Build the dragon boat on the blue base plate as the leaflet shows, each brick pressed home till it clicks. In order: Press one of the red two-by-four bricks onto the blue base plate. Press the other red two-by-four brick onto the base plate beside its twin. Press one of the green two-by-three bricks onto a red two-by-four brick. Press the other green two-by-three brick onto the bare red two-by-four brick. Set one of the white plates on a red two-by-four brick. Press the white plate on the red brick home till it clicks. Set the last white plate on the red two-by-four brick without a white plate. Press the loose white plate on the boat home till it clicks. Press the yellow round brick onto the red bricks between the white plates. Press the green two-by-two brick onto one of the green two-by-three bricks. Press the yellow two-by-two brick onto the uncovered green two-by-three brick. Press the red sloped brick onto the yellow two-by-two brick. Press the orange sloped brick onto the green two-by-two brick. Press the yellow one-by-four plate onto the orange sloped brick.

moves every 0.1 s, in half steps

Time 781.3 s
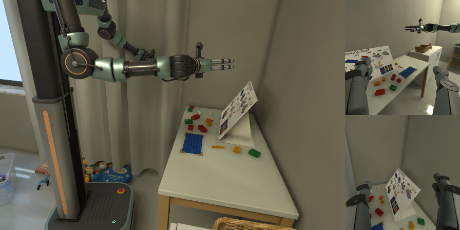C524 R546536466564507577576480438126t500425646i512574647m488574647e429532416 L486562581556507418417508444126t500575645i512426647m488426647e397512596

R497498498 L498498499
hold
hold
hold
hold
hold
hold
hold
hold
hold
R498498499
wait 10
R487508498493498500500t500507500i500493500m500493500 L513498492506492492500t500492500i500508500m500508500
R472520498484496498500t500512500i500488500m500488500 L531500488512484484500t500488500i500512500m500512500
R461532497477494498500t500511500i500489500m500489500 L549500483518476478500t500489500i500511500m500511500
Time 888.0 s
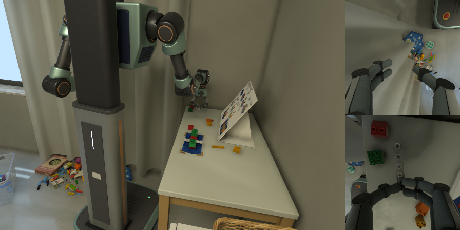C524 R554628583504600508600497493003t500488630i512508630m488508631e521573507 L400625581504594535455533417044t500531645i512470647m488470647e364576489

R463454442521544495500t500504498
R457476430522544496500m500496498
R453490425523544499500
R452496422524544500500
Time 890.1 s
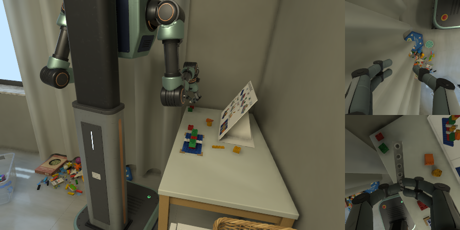C524 R537608556516593532581506442003t500488630i512508630m488508631e505570463 L400611581504594535455533417044t500531645i512470647m488470647e364564489

L500488500
hold
hold
hold
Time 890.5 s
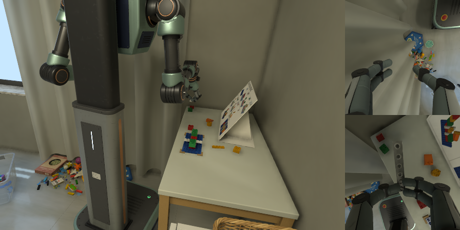C524 R537606556515593532581507442003t500488630i512508630m488508631e505568463 L400610581504594535455533417044t500531645i512470647m488470647e365561489

hold
R500498500 B500500497
B498500487
B496499470
L500498497 B494499453
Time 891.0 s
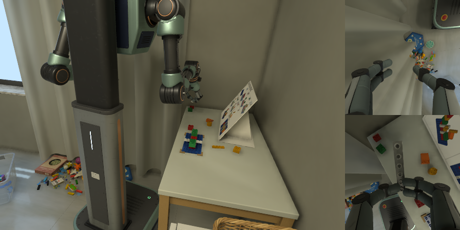C524 R540606552517593531579506439003t500488630i512508630m488508631e504568460 L404610582505594535452533419044t500531645i512470647m488470647e365561491

B493499440
B492499434
B491499431
B492499436
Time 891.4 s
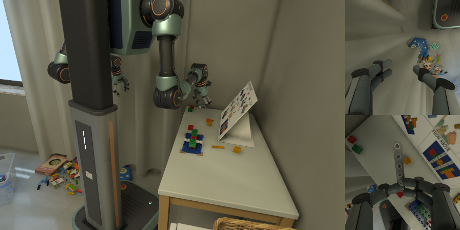C524 R551606528522593528566507425003t500488630i512508630m488508631e499568444 L423609583511594533438533429044t500531645i512470647m488470647e367561501

B493499446
B495499461
B497500478
hold
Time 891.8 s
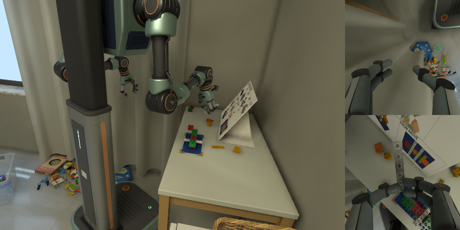C524 R555606511525593525557507418003t500488630i512508630m488508631e493568435 L435609581515594532430533437044t500531645i512470647m488470647e370561507

hold
hold
hold
hold
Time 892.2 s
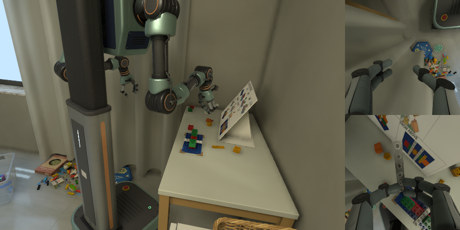C524 R555606511526593525557507418003t500488630i512508630m488508631e493568435 L435610582515594532430533437044t500531645i512470647m488470647e370561507

hold
R486506488499508504500
R470514476500516510500
R450516460502526511500
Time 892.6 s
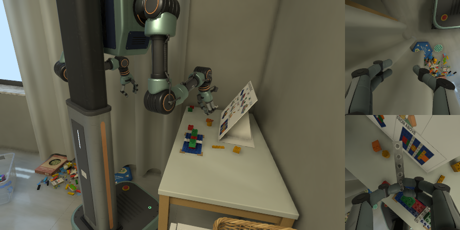C524 R553608509524594523552508415003t500488630i512508630m488508631e491567433 L435610582515594532430533437044t500531645i512470647m488470647e370561507

R439512447505536513500
R430510440507544515500
R433510443507544515500
R437518448503544517500
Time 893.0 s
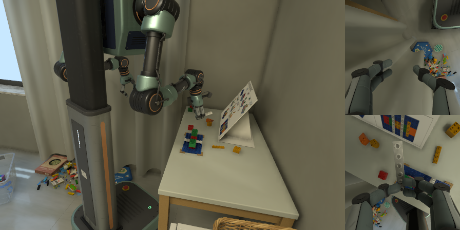C524 R539611498521596521524516404003t500488630i512508630m488508631e479564423 L435609582515594532430533437044t500531645i512470647m488470647e370561507

R445530453498542520500
R457544464490540525500
R473556476483536527500
R485562487481530526500
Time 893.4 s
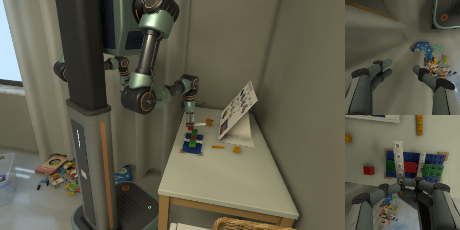C524 R530620490509599511493511401003t500488630i512508630m488508631e475563421 L435609582515594532430533437044t500531645i512470647m488470647e370561507

R493564493484526523500
R497554498491516513500
R498542499
R498522499
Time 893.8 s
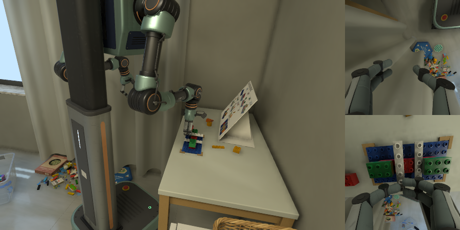C524 R528631489499600502480502402003t500488630i512508630m488508631e479565426 L435609582515594532430533437044t500531645i512470647m488470647e370561507

hold
hold
hold
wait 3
R501504506
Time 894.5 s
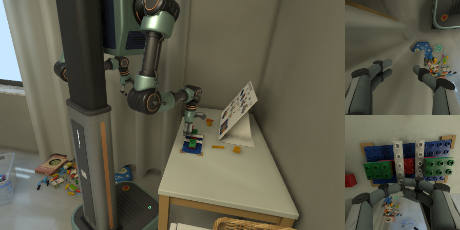C524 R528632489500600503480503402003t500488630i512508630m488508631e479565426 L435609582515594532430533437044t500531645i512470647m488470647e370561507

R502508514
R501508513
R501506506
R502504501t500504497i500499500m500498499
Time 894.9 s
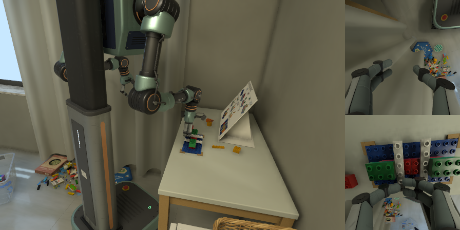C524 R529634491500600503480502402003t500488630i512508630m488508631e478565429 L435609582515594532430533437044t500531645i512470647m488470647e370561507

R503502500
R500500500
R499500502
R497500500
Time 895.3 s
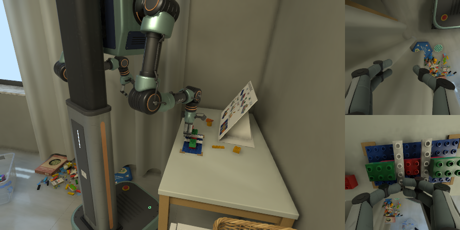C524 R529634491500600503480502402003t500488629i512508630m488508631e479566429 L435609582515594532430533437044t500531645i512470647m488470647e370561507

R496500499
R497500498
R501500496
R502500497
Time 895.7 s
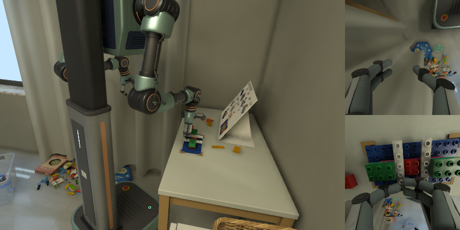C524 R529635491500600503480503402003t500488629i512508630m488508631e478565429 L435609582515594532430533437044t500531645i512470647m488470647e370561507

hold
hold
R499500502
hold
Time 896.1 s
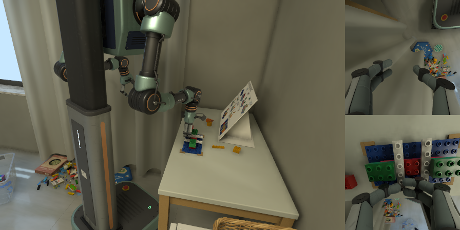C524 R529635491500600503480503402003t500488629i512508631m488508631e478565429 L435609582515594532430533437044t500531645i512470647m488470647e370561507

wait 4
R500500500
hold
hold
R485496504490500503500
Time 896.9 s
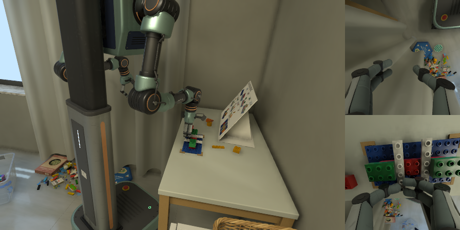C524 R529635491500600503480503402003t500488629i512508630m488508631e478566429 L435609582515594532430533437044t500531645i512470647m488470647e370561507

R474492506481500506500
R475492507484500506500t500503498i500497498m500496498
R490496503t500502500i500498499
R498502499i500498499m500497499
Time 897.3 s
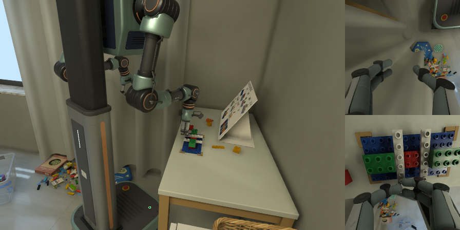C524 R525634492497600493480493402000t500491627i512506629m488505630e475566436 L435610582515594532430533437044t500531645i512470647m488470647e370561507

R500504497t500501500
R498502499t500502500i500498500
R497500500m500498500
R499500502
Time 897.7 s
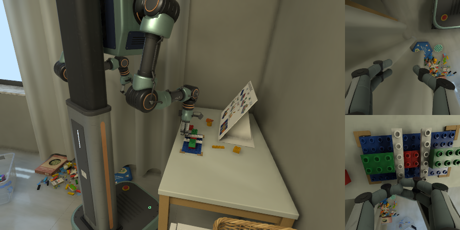C524 R525634492497600493480493402000t500493628i512504629m488503629e475566436 L435609582515594532430533437044t500531645i512470647m488470647e370561507

R502500501i500499500
R503500500
R503500495t500501500i500499500
Rt500502499i500498499m500498499
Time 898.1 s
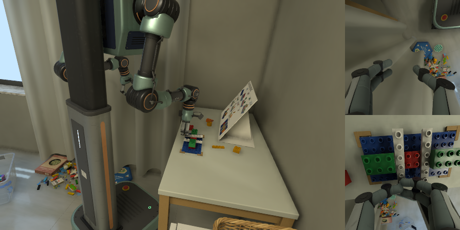C524 R525635492497600493480493402000t500493628i512504629m488503630e475566436 L435609582515594532430533437044t500531645i512470647m488470647e370561507

Ri500499499
Rt500501500i500499500m500499500
R500494500t500500501i500500501m500500501
R501480498500496500500t500497501i500504501m500504501
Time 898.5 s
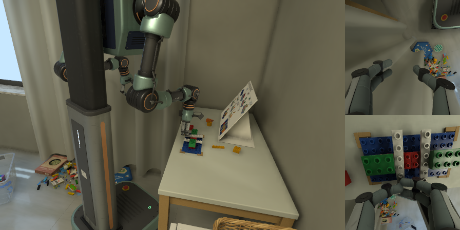C524 R525634492497600493480493402000t500493629i512504630m488503630e475566436 L435609582515594532430533437044t500531645i512470647m488470647e370561507

R501470498500490500500t500493501i500508501m500509500
R502474497500474503500t500492501i500510501m500511500
R502482497499460504500i500508500m500509500
R505490496499452504500i500505500
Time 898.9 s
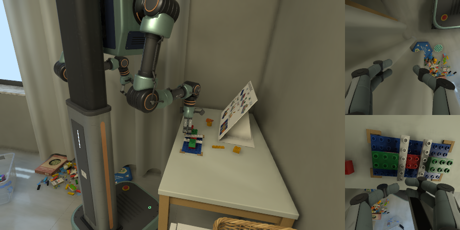C524 R526629491497600492502493400011t500485630i512513631m488514630e476566436 L435609582515594532430533437044t500531645i512470647m488470647e370561507

R505494496499450504500
R506496495500448507500
R508496496500448507500
R508496496499448504500
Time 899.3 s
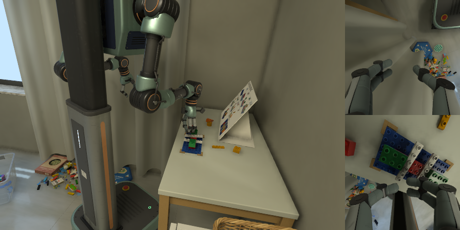C524 R527628490495599491539493408013t500484630i512515631m488515630e478567435 L435609582515594532430533437044t500531645i512470647m488470647e370561507

R505498496499448504500
R503498495501448506500
R506498495501448506500
R506498495499448504500
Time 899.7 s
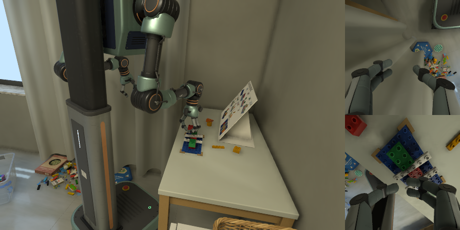C524 R529628489496599489570495429014t500484630i512515631m488515630e480567435 L435609582515594532430533437044t500531645i512470647m488470647e370561507

R505498496499448504500
R505498496501448506500
R508498496501448506500
R509498494499450504500
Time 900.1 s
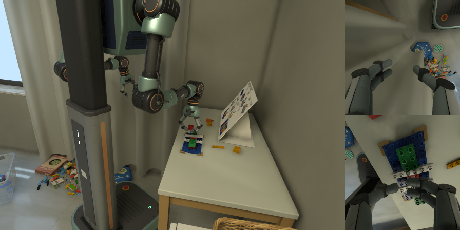C524 R530628489496599488592498460014t500484630i512515631m488515630e481567435 L435609582515594532430533437044t500531645i512470647m488470647e370561507

R510500493499454504500
R511508491499466504500
R510512493500478503500
hold
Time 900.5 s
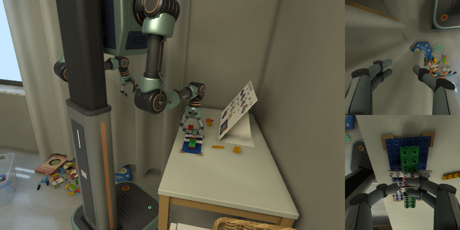C524 R532630487497599487598501482014t500484630i512515631m488515630e483567434 L435609582515594532430533437044t500531645i512470647m488470647e370561507

hold
R500498497
hold
hold
hold
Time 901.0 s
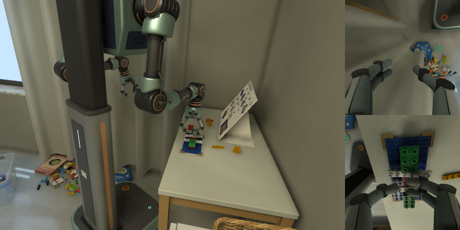C524 R532630487497599487598501482014t500484630i512515631m488515630e483567434 L435609582515594532430533437044t500531645i512470647m488470647e370561507

R500508500
R500516500
R498516499
R498514499
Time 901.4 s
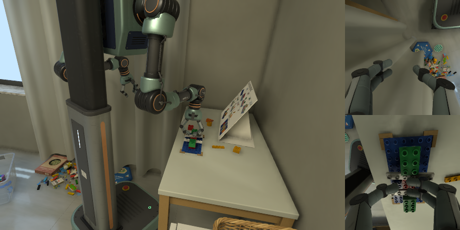C524 R532633487497599487598501482014t500484630i512515631m488515630e484567434 L435609582515594532430533437044t500531645i512470647m488470647e370561507

R498514499
R498516499
R498518499
R498522499
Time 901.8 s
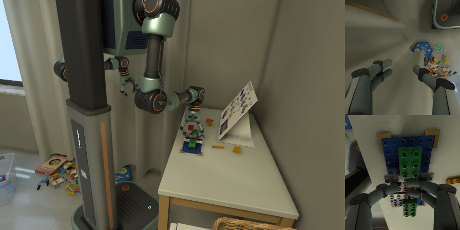C524 R533635487498599487598500482012t500484630i512513626m488515630e484567435 L435609582515594532430533437044t500531645i512470647m488470647e370561507

R497524498i500503504
R496524499
R494524498i500506509
R494520498t500499500i500506510
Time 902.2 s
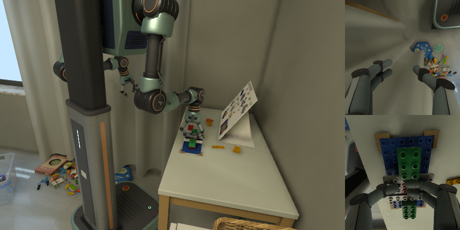C524 R533636487499599488598499482012t500485629i512512624m488515630e484567434 L434609581516593532430533437044t500531645i512470647m488470647e370561507

R494512498i500507511
R494500498i500507512
R494490498i500508512
R497480498i500509511
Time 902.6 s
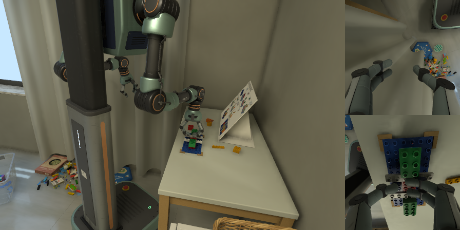C524 R532633488498599488598500482014t500484629i512514632m488515630e483567434 L435610582515594532430533437044t500531645i512470647m488470647e370561507

R498474496
R500470497i500506504
R500472500i500497496
R500478500i500495494
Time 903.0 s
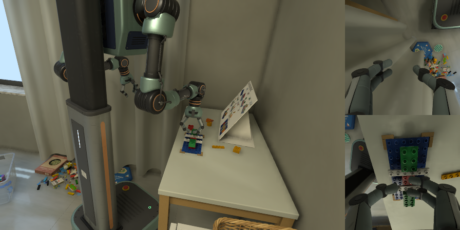C524 R532628487497599487598501482016t500483629i512518635m488515630e483567434 L435609582515594532430533437044t500531645i512470647m488470647e370561507

Ri500495494
hold
R498498499
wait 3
Rt500498502i500503502m500502502
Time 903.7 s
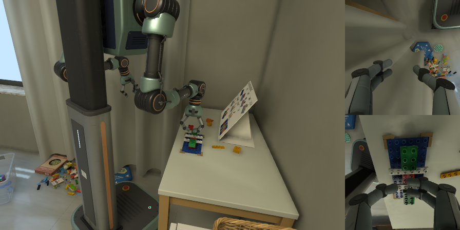C524 R532627487497599487598501482014t500483629i512515631m488515630e483567434 L435609582515594532430533437044t500531645i512470647m488470647e370561507

Rt500487511i500515511m500514511
Rt500466518i500536518m500536518
Rt500451514i500548514m500548514
Rt500457504i500542504m500543504
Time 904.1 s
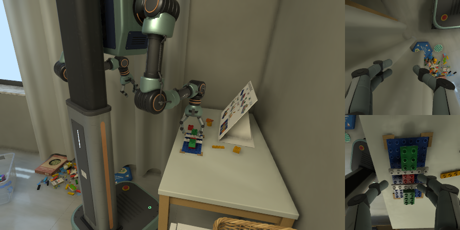C524 R532627487497599487598501482079t500452648i512548649m488548649e483567434 L435609582515594532430533437044t500531645i512470647m488470647e370561507

Rt500475498m500525498
Rt500489497i500511497m500512497
Ri500505499
Rm500502500
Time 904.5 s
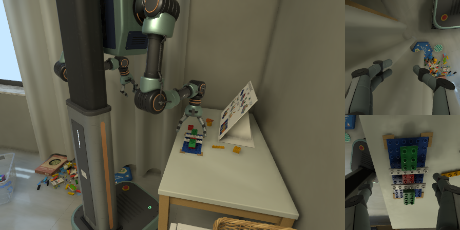C524 R532627487497599487598501482126t500426645i512573647m488573647e483567434 L435609582515594532430533437044t500531645i512470647m488470647e370561507

Rt500499500
hold
R504496505501498498500t500511500i500491500m500491500
R513488516504498498500t500513500i500488500m500488500
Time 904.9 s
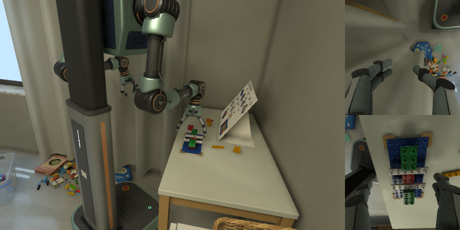C524 R532627488497599487598500482126t500428646i512572647m488572647e483567434 L435609582515594532430533437044t500531645i512470647m488470647e370561507

R519482528509496494500t500511499i500490499m500490499
R525476537515496489500t500508499i500490499m500490499
R526476543520494485500t500506500i500489500m500489500
R530474548527494482500t500506500i500488500m500488500
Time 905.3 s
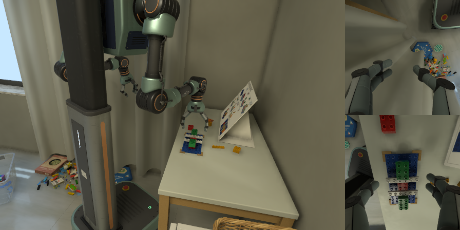C524 R538623495504600497599495485098t500442645i512557647m488557647e484568436 L435609582515594532430533437044t500531645i512470647m488470647e370561507

R530474551529492479500t500505500i500488500m500488500
R532476552531492478500t500506500i500488500m500488500
R532478555528492481500t500507500i500488500m500488500
R536478560523492485500t500508500i500488500m500488500
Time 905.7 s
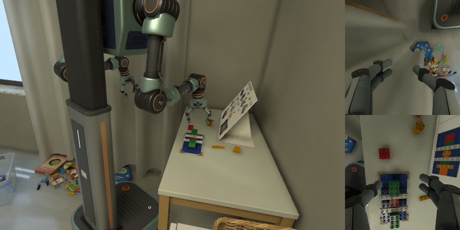C524 R545618507518597518598484488076t500449645i512542647m488542647e483567436 L435609582515594532430533437044t500531645i512470647m488470647e370561507

R541480563514492488500t500509500i500495500m500495500
R540484565507492493500t500509500i500495500m500495500
R540486565502492497500t500509500
R541488566496492502500t500502500
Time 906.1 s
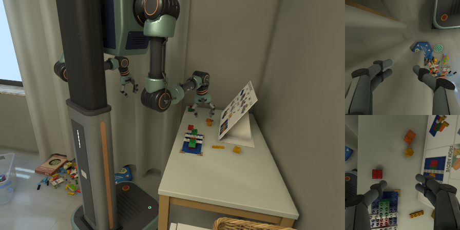C524 R553615521522594525597479493058t500459645i512535647m488535647e489569446 L435609582515594532430533437044t500531645i512470647m488470647e370561507

R541494566488492506500t500510499i500491499m500491499
R543502567481492513500t500502500i500498500m500499500
R539514562474492519500t500511499i500494499m500494499
R537528555473492520500t500500501i500504500m500504500
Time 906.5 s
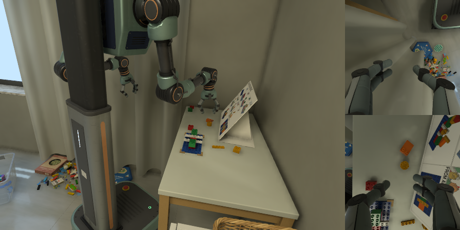C524 R562616535513598514599487501047t500466645i512530646m488530646e503566466 L435609582515594532430533437044t500531645i512470647m488470647e370561507

R528538544477494518500t500499500
R520544531482494514500
R511544520487496511500
R504542508495496507500
